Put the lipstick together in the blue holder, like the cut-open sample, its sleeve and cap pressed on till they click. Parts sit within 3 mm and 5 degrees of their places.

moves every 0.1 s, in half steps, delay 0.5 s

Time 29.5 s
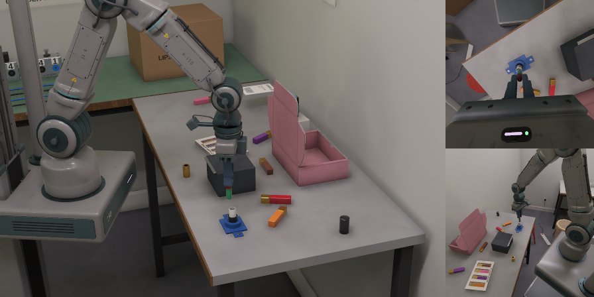C526 R499706621499600498513502599011e435587632

hold
R500506500
R500510500502500499500
R500512500
R500510500504500498500
R500512500
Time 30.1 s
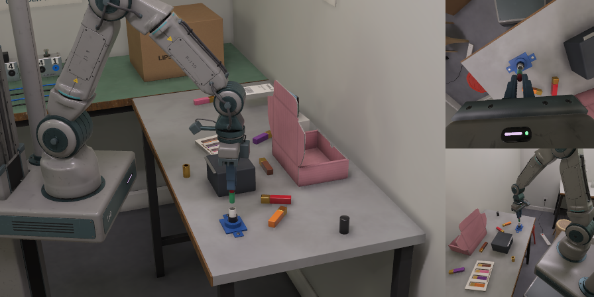C526 R500707621499600498513502599011e437588631

R500512500503500501500
R501512502
R500510500
R500510500
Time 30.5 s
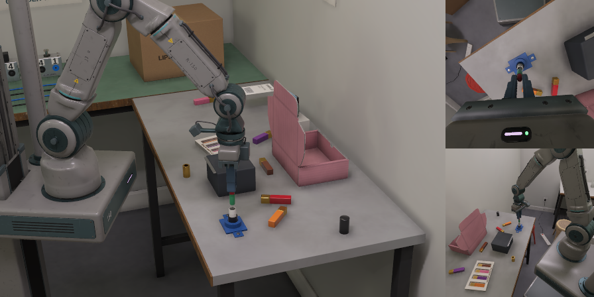C526 R500709621499600499513501599011e438588630

R500512500
R500512500
R500512500
R500510500
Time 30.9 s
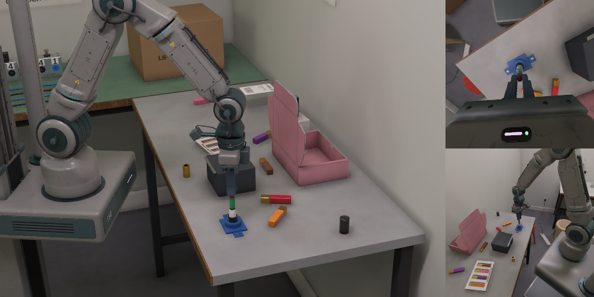C526 R500711621499600501513499599011e440589629

R500512500
R500512500
R500512500
R500510500
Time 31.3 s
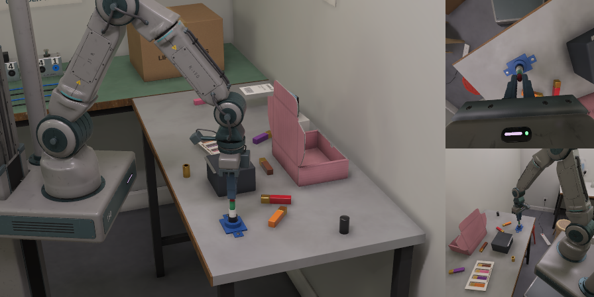C526 R500714621499600501513499599011e442590629

R500510500
R500512500
R500512500
R500512500
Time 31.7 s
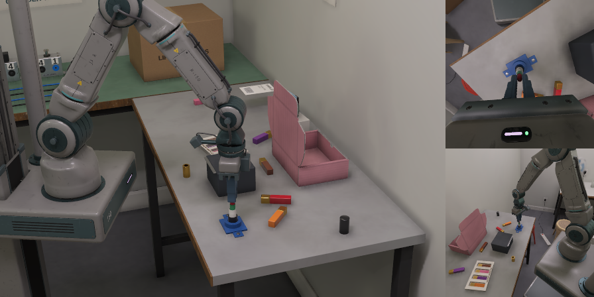C526 R500716621499600501513499599011e443591629

R500512500
R500510500
R500506500
R500504500
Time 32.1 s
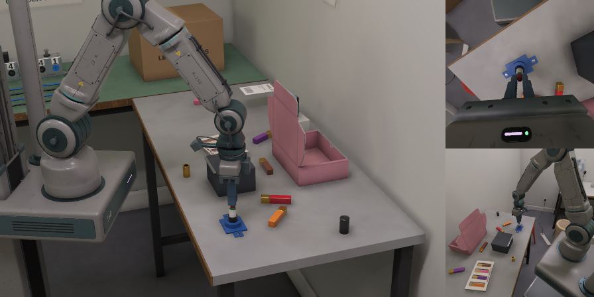C526 R500719621499600501513499599011e445592628

R500504500
R500506500
hold
R500500500
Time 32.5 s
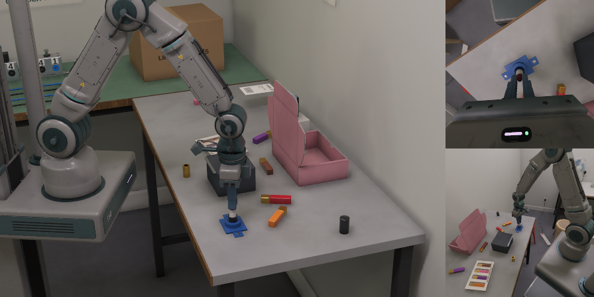C526 R501721621499600501513499599011e447593628

hold
hold
hold
hold
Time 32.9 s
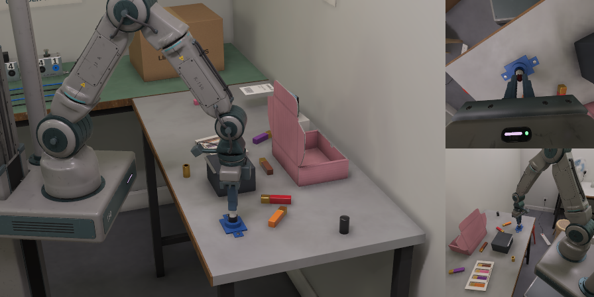C526 R501722621499600501513499599011e447594628

hold
R497500499500500500530
hold
hold
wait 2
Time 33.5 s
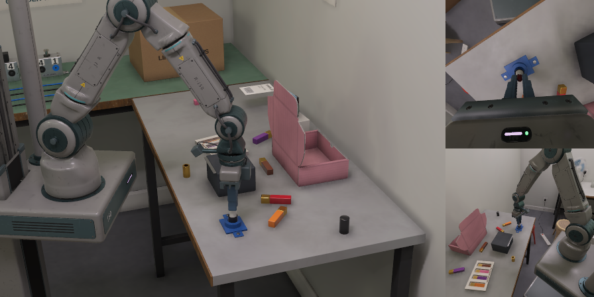C526 R501722621499600501513499599011e447594628

R500490500
R501480502
R493464514
R485450531
R471452557
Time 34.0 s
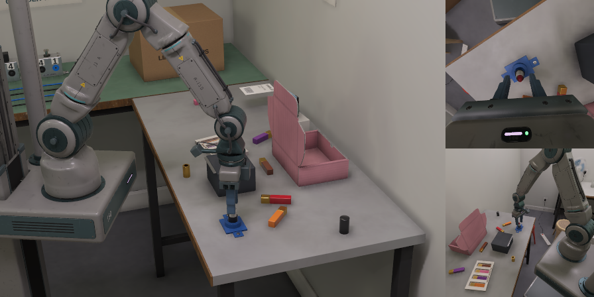C526 R500722621499600501513499599041e447594628

R462464581
R455480595500500500500
R452490597
R452496597
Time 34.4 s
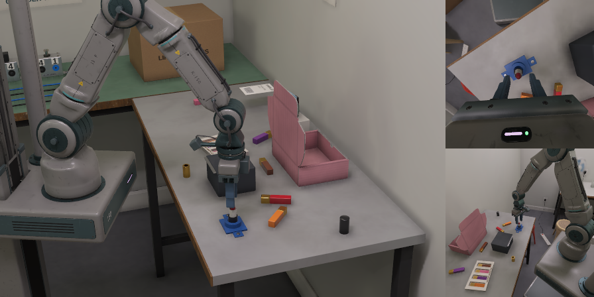C526 R499717623499600501513499599041e444592629

R453500599500500500500
R453502599
R452504597
R454506596500500500500
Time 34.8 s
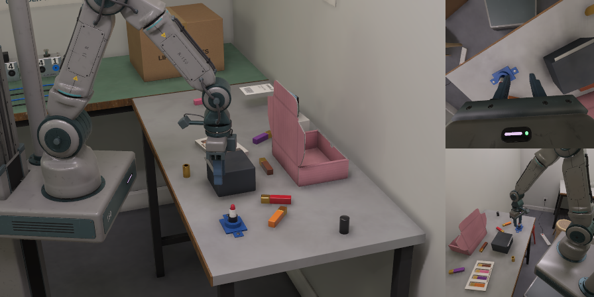C526 R491710640500600500513500599041e434586636

R454512598
R456518592
R458526585
R467534568
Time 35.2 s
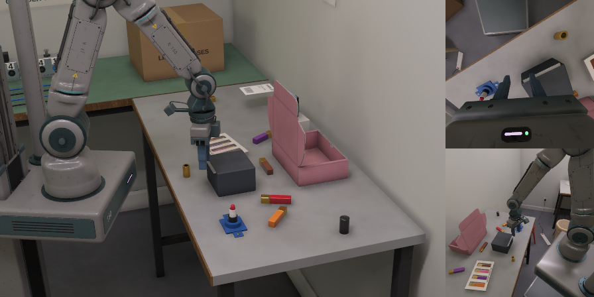C526 R481710661500600500513500599041e428583644

R478540548
R487534526
R493524510
R498512501
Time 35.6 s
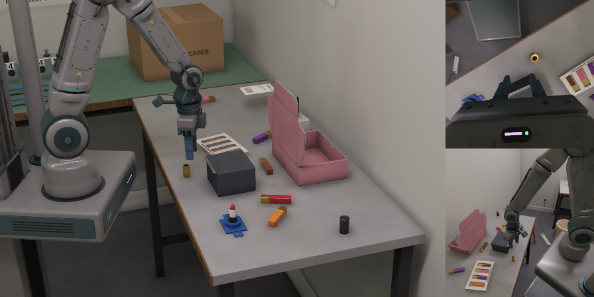C526 R471713680500600500513500599041e426584651

hold
hold
R500500500
hold
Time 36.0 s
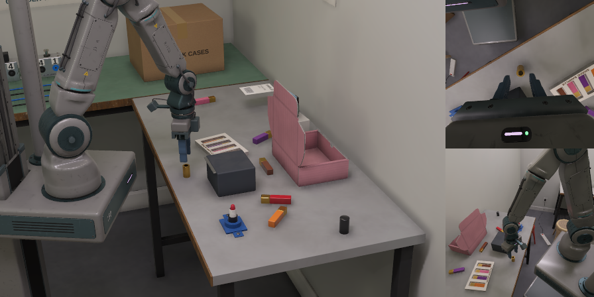C526 R466720690500600500513500599041e431587658

R501506502
R501512502
R501526502
R501536502
R500538500
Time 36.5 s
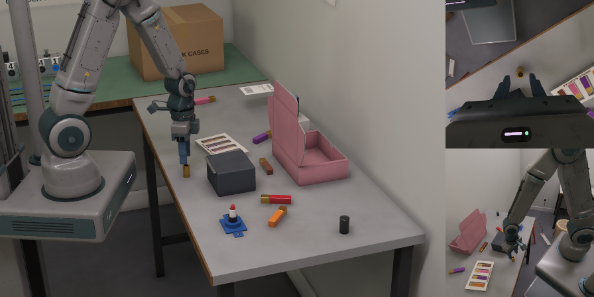C526 R466722690500600500513500599041e432587659

R500534500
R500524500
R500514500
R500508500
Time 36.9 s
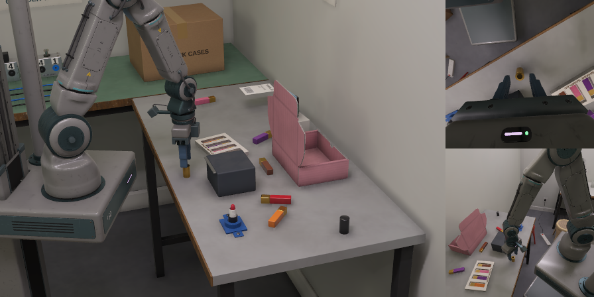C526 R467725690500600500513500599041e435589661

hold
hold
R500500500499500498471
hold
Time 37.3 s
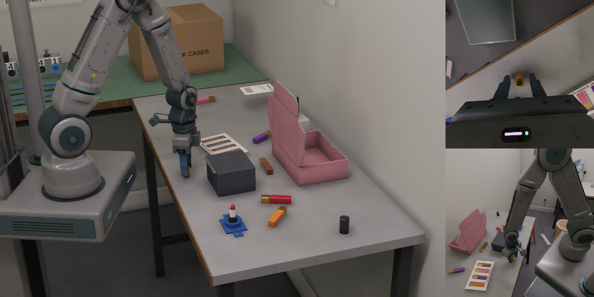C526 R467732690500600500513500599041e440593665

R500500500500500500500
hold
hold
hold
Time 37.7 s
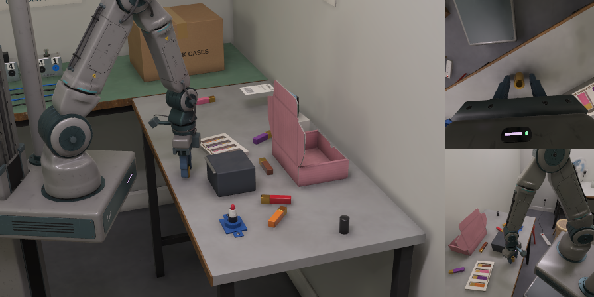C526 R467733690500600500513500599039e441593665

R499488498
R499474494
R502458475501500502500
R505450454500500504500
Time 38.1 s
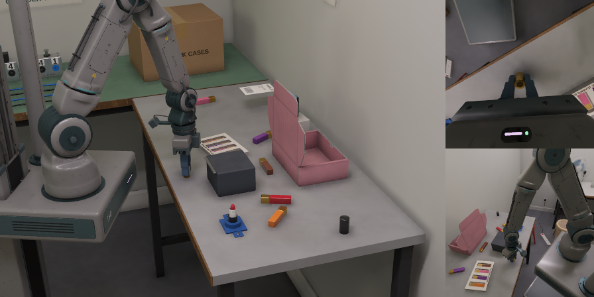C526 R467733690500600500513500599020e440593666

R508450426502500508500
R509458408502500510500
R514468397501500511500
R520474394501500511500
